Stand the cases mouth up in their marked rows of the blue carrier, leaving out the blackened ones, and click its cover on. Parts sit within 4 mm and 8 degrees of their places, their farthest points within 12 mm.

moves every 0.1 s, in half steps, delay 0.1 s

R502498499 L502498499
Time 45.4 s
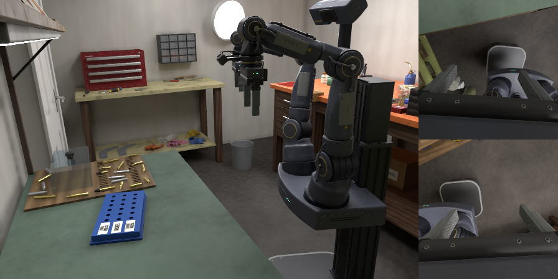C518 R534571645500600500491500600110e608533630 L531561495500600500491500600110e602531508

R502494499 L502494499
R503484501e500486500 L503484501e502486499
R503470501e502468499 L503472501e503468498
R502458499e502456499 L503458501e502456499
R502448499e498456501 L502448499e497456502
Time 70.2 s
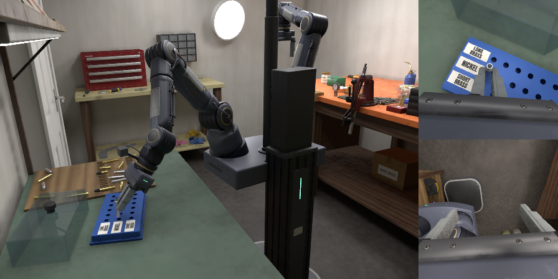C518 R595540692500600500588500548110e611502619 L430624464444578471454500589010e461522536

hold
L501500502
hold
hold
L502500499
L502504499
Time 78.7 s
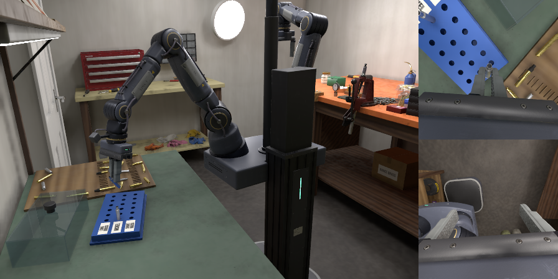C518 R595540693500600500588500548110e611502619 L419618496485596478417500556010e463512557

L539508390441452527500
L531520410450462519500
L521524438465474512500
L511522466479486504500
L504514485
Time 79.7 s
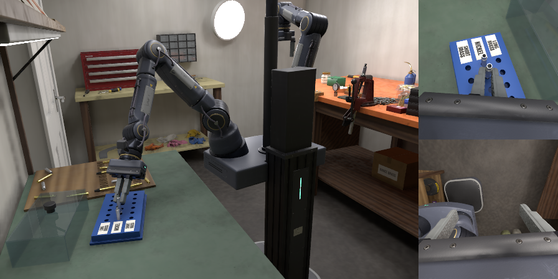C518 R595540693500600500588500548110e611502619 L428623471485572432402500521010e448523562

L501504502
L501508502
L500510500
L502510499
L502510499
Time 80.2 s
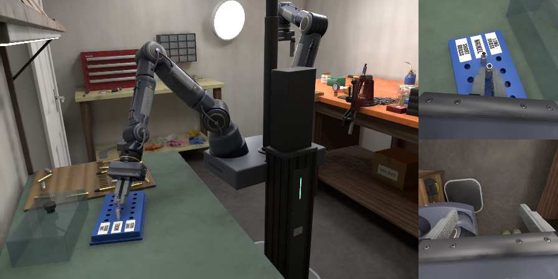C518 R595540693500600500588500548110e611502619 L428625472485572432402500522010e447524562

L503512501
L501510502
L501510502
L502510499500500500510
L502506499500500500509
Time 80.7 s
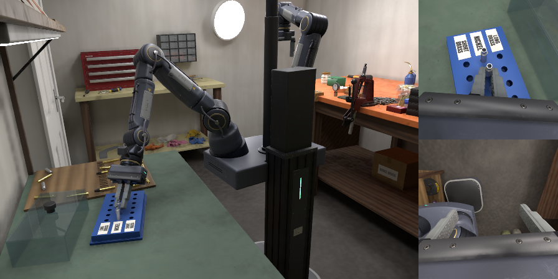C518 R595540693500600500588500548110e611502619 L428628472485572432402500521010e445526561

hold
hold
hold
hold
hold
hold
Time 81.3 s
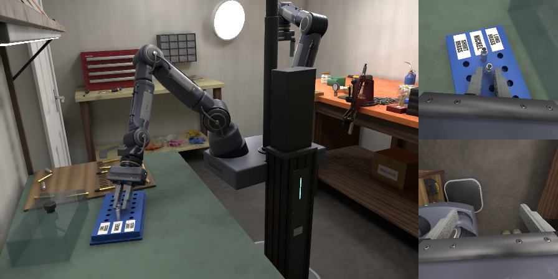C518 R595540693500600500588500548110e611502619 L428629471485572432402500521019e444526560

hold
hold
L501500502
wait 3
L501490512502502499500
L502480528506504498505
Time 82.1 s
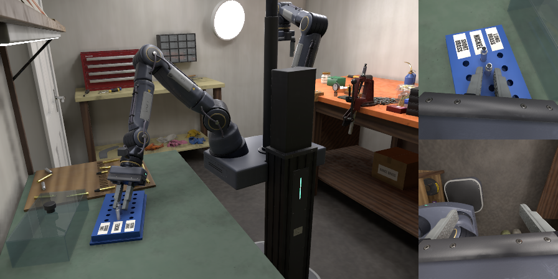C518 R595540693500600500588500548110e611502619 L428629472485572432402500521019e444526560

L498470554517514496500
L493468579529524493500
L484476602542534484500
L475480618552544477500
L469488622555550471500
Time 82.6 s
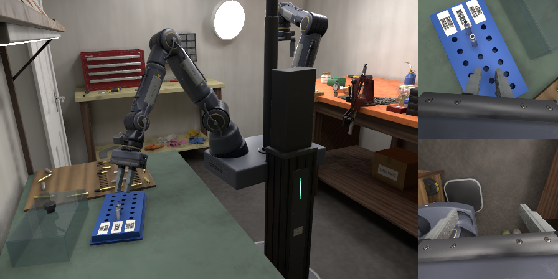C518 R595540693500600500588500548110e611502619 L426623491481588456409501541024e461513561

L466494629556552465500
L465502627552552458500e462518504
L467504623548552453500
L467508620543550449500
L470510617538550446500
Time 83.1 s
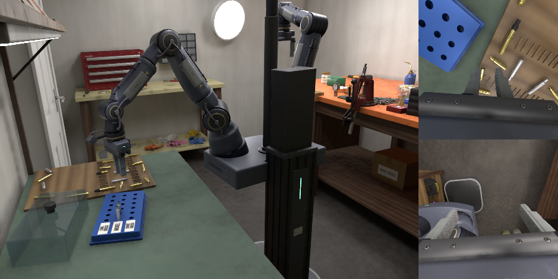C518 R595540693500600500588500548110e611502619 L417622524508600505438501579024e461513560

L471512611534550443500
L471514604529550442500
L474520590519544446500
L477524578514538452500
L485522553508528466500
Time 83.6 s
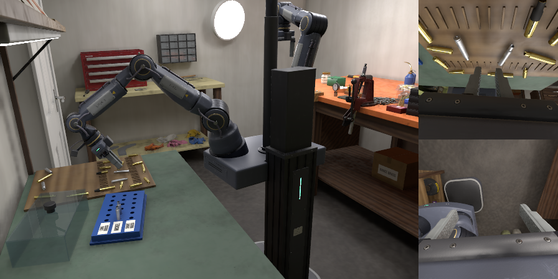C518 R595540693500600500588500548110e611502619 L409626551560579513478500598024e437534566

L493518529504516481500
L499510513502506492500
L502502503
L504498499500500500500
hold
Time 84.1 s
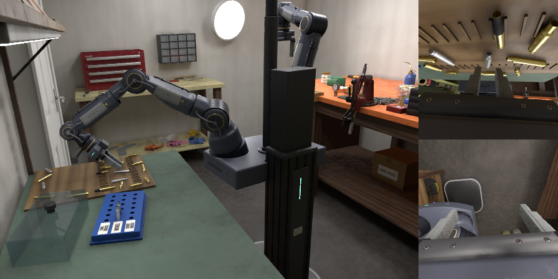C518 R595540693500600500588500548110e611502619 L407629557571570508489500599024e429546570

L502500499
L502510499
L502522499
L502524499
L502520499500500500476
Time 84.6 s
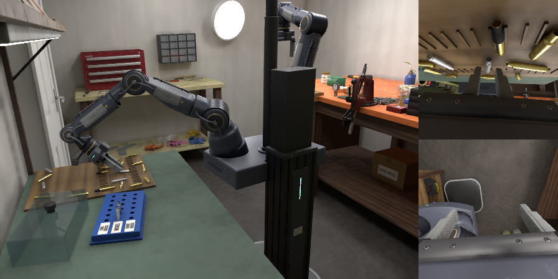C518 R595540693500600500588500548110e611502619 L407633557572569508489500599024e428548570

L503512498
hold
L502502499
hold
hold
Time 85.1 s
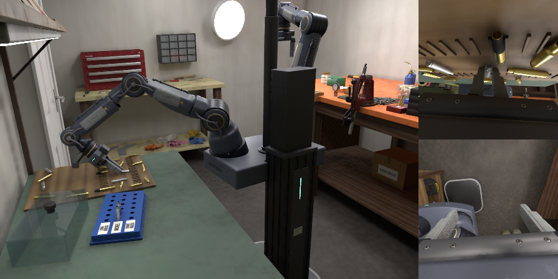C518 R595540693500600500588500548110e611502619 L407634557572569508489500599011e427550570

L502500499
L504490492499500506500
L506476484499500513500
L512460463497498524500
L519452442496496537500
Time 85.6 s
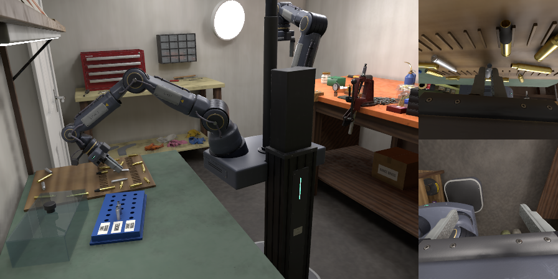C518 R595540693500600500588500548110e611502619 L408632555567574507489500599010e429546569

L525456418495492549500
L530462401491492559500
L531470392489492563500
L529474392489492563500
L528478387489492563500
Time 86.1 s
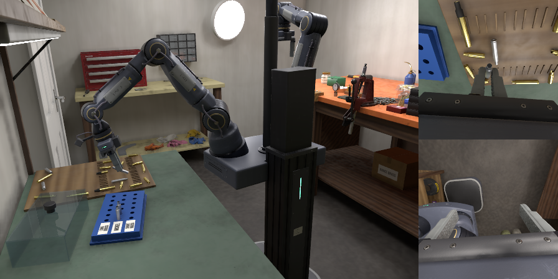C518 R595540693500600500588500548110e611502619 L414622531524597505482500598010e451520561

L528482387486492562500
L526484396486492558500
L525486401486492555500
L524490407486494551500
L521496416487496545500
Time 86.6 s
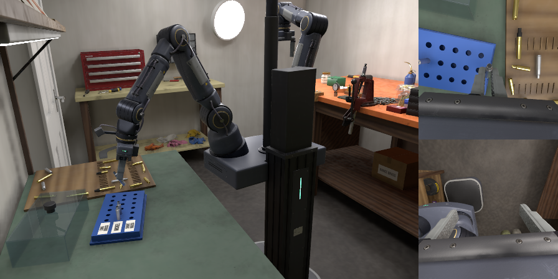C518 R595540693500600500588500548110e611502619 L421618503470595493475499597010e469509556

L520500422487496542500
L520508422487494542500
L518518423487494542500
L515522437488496532500
L510520462492498520500
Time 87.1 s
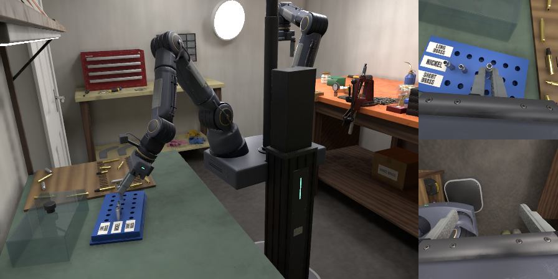C518 R595540692500600500588500548110e611502619 L427621482438576482470499595010e464515545

L505514482495498511500
hold
hold
hold
hold
hold
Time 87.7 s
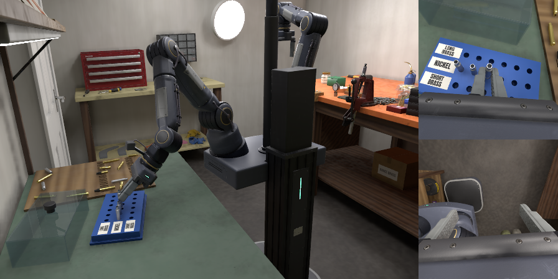C518 R595540692500600500588500548110e611502619 L428623478434572479469500595010e461520539

hold
L501502502
L499504503
L499508503
L501510502
L503510501
L503510501
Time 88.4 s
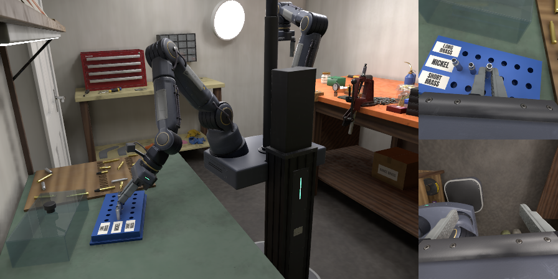C518 R595540692500600500588500548110e611502619 L428625479434572479469500595010e461521538

L500510500
L500512500
L500510500
L501508502500500500510
L501504502500500500509
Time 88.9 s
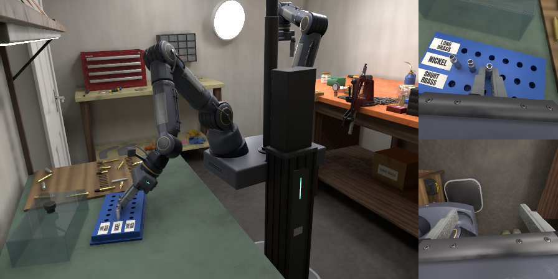C518 R595540692500600500588500548110e611502619 L428628479434572479469500595010e459523536

hold
hold
hold
hold
hold
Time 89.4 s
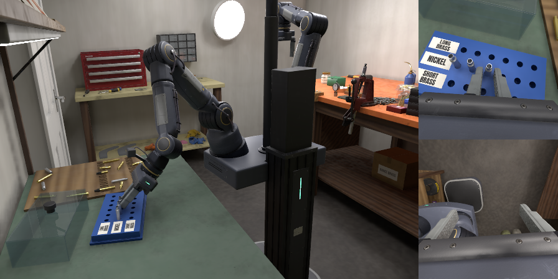C518 R595540692500600500588500548110e611502619 L428629479434572479469500595019e459523536

hold
L507482503
L512464507500502500505
L512440518501508494500
L505424533503516486500
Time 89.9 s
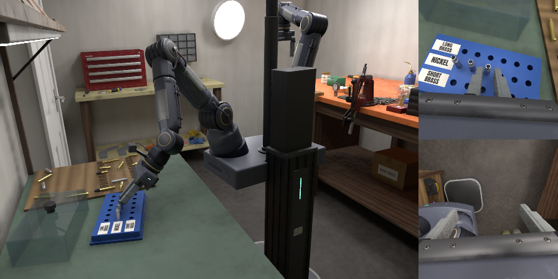C518 R595540692500600500588500548110e611502619 L429624480434572480470500596019e461521538

L482424556505532475500
L459438571505546465500
L436464577503554455500
L419484581497560449500
L409498580492564448500
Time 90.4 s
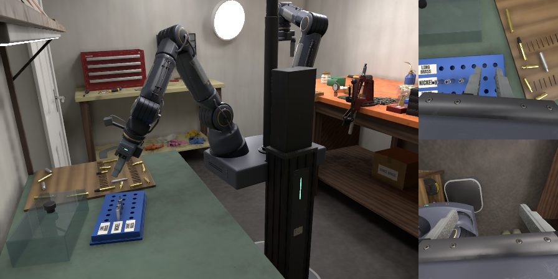C518 R595540693500600500588500548110e611502619 L419609496455589503507500600024e469510552

L409508576487564448500
L408514571479564451500e433540501
L407518567473564453500e423552508
L406520561468564459500e414562522
L400522560464566461500
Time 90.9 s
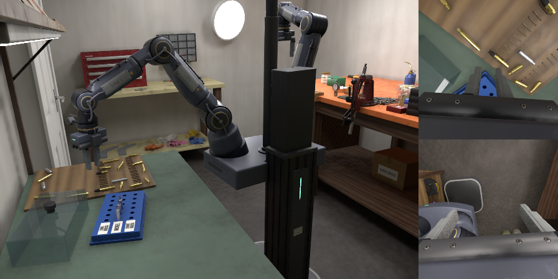C518 R595540692500600500588500548110e611502619 L394612516502600498562500578024e455518554

L400520555459562467500
L397522552456562474500
L391524553452564479500
L389524550450564483500
L389524550449564488500
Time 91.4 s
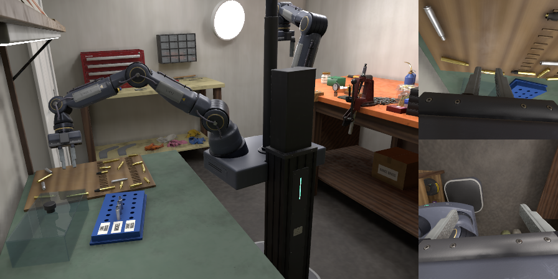C518 R595540693500600500588500548110e611502619 L365618531514587454595500530024e432540568

L388528548449564496500
L396530546453558502500
L409532540460552505500
L436528526470538506500
L463520513483522504500
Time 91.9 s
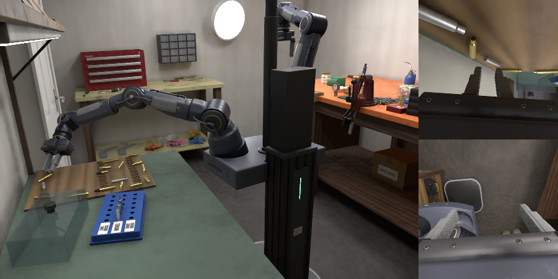C518 R595540693500600500588500548110e611502619 L339627544483561422598500479024e423566587

L483510504492510503500
L496502498
hold
L502498496
L502496499
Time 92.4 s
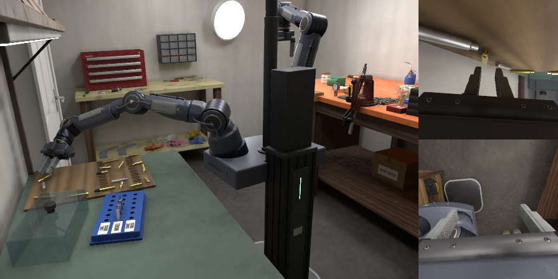C518 R595540693500600500588500548110e611502619 L335629545477556420596500472024e423571589

L502498511501502502500
L501504523501504502500
L502510525501504502500
L502520521
L502522511500502500500
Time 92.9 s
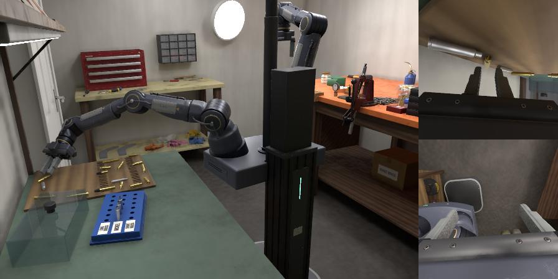C518 R595540693500600500588500548110e611502619 L335631550475556421595501470024e423571591

L501518502500502500476
L503510498500500500500
hold
hold
hold
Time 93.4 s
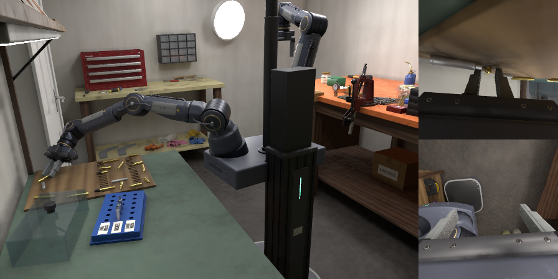C518 R595540693500600500588500548110e611502619 L335634550475556421595500470017e423574592

hold
L502498499
L505486497503498501500
L512468489504492499500
L531448474513480498500
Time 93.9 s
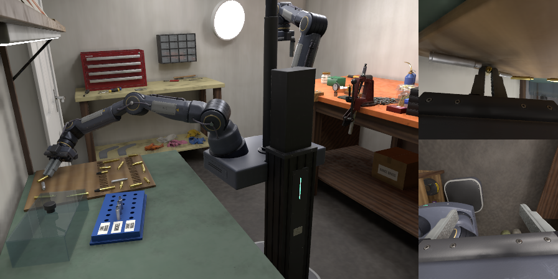C518 R595540693500600500588500548110e611502619 L335633550476557421596501471010e423573591

L552442458523468494500
L574444441533452495500
L589454428540440499500
L597464423544434504500
L597472423545434506500
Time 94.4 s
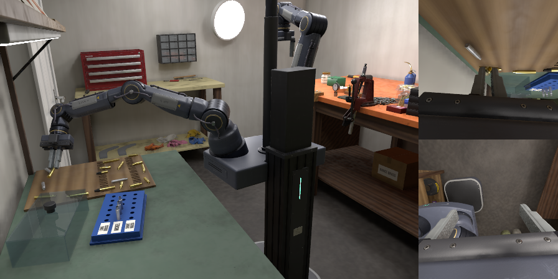C518 R595540693500600500588500548110e611502619 L352620536505577436599502510010e424559580

L596478421544432512500
L594482421541432518500
L592482419538430525500
L586484421536434529500
L585486419532434534500
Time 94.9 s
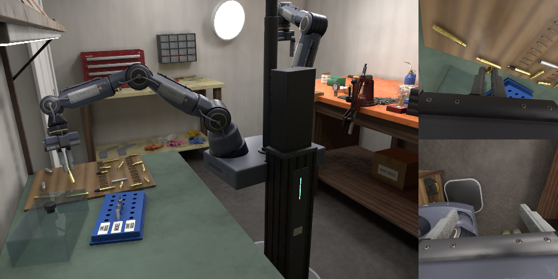C518 R595540693500600500588500548110e611502619 L376615515518596479574501567010e434541557

L583488418526434535500
L580488415521434539500
L580490411518432541500
L580492408512434543500
L579496406506434544500
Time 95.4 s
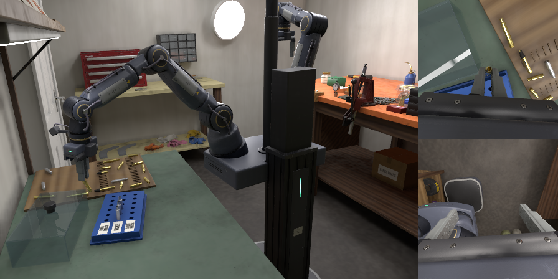C518 R595540692500600500588500548110e611502619 L397613492487599503521500598010e452525544

L580500403500432546500
L576506406496436544500
L569516416491444537500
L557524431490454528500e509502482
L540526452492468517500e496510486
